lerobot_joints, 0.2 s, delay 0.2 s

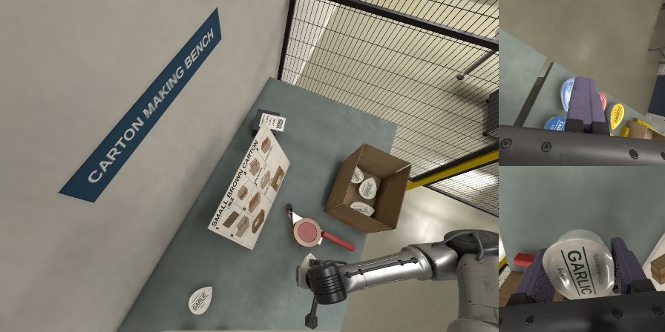R joints 37 49 -111 139 23 -86 108, 130 -189 1041, -4 -5 -100, 11 99 -5, 62. L joints -20 12 -125 104 -19 -58 31, -360 -82 1097, -45 -58 -68, -88 14 46, 0. Torso joints 642. Base. Head 0 69. Camera 216 0 1766, 36 0 -93, 0 -100 0
{"right_j1.pos": 36.8, "right_j2.pos": 48.7, "right_j3.pos": -110.6, "right_j4.pos": 139.0, "right_j5.pos": 23.2, "right_j6.pos": -86.2, "right_j7.pos": 108.0, "right_grip.pos": 66, "left_j1.pos": -20.1, "left_j2.pos": 12.0, "left_j3.pos": -125.4, "left_j4.pos": 103.9, "left_j5.pos": -18.8, "left_j6.pos": -58.2, "left_j7.pos": 31.5, "left_grip.pos": 0, "t1.pos": 642.4, "forward.pos": 0.0, "left.pos": 0.0, "turn_left.pos": 0.0, "pan.pos": 0.0, "tilt.pos": 68.7}

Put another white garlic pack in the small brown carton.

{"right_j1.pos": 51.8, "right_j2.pos": 61.2, "right_j3.pos": -107.6, "right_j4.pos": 136.3, "right_j5.pos": 40.0, "right_j6.pos": -76.8, "right_j7.pos": 85.6, "right_grip.pos": 65, "left_j1.pos": -20.1, "left_j2.pos": 11.9, "left_j3.pos": -125.4, "left_j4.pos": 103.9, "left_j5.pos": -18.7, "left_j6.pos": -58.2, "left_j7.pos": 31.5, "left_grip.pos": 0, "t1.pos": 642.3, "forward.pos": 0.1, "left.pos": 0.0, "turn_left.pos": 0.0, "pan.pos": -0.1, "tilt.pos": 68.7}
